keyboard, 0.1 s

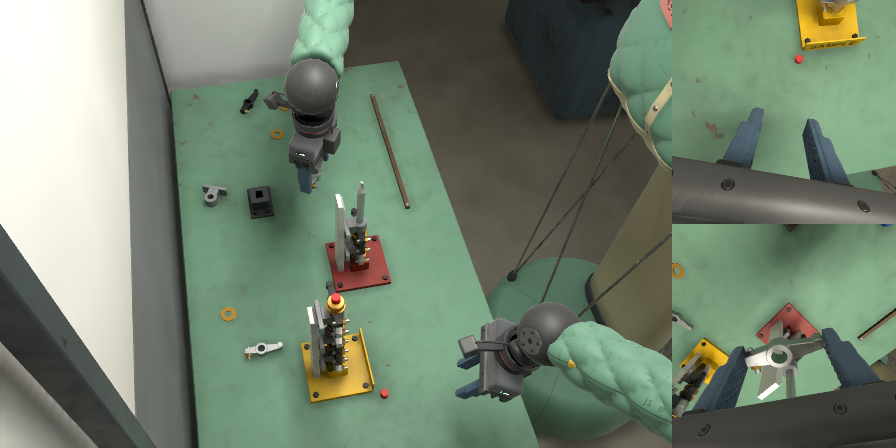R -38 966 801, 0 100 0, 36 0 93, 73. L 210 1042 429, -41 91 7, 15 0 99, 40. Base. Camera 1981, 0 82 58, 100 0 0

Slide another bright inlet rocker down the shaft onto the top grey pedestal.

R> d19 r11 s10 q7 x8
